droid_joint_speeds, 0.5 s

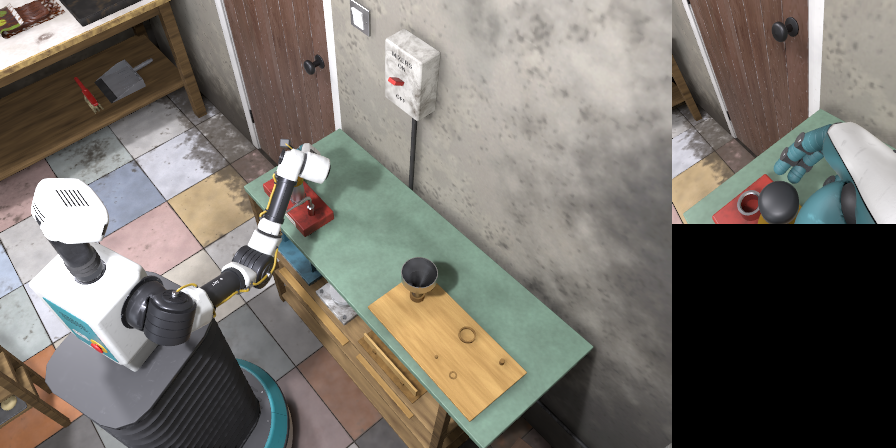R joints 52 -2 80 34 -90 21, 653 -70 218, -10 64 -76, 99 12 -2, 51, tips 15 14 124, 24 80 126, 6 80 125, -10 40 62, -22 39 56. Torso joints 337. Base. Camera -243 -842 1496, 48 34 -81, 50 -86 -7

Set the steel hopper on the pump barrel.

[0.09, 0.09, -0.02, 0.09, -0.07, 0.03, 0.47, 0.000, 0.000, 0.000, 0.000, 0.000, 0.000, 0.000, -0.002, 0.000, 0.000, 0.000, 0.008, 0.001, -0.001, 0.006, 0.000, 0.000, 0.000, 0.000]
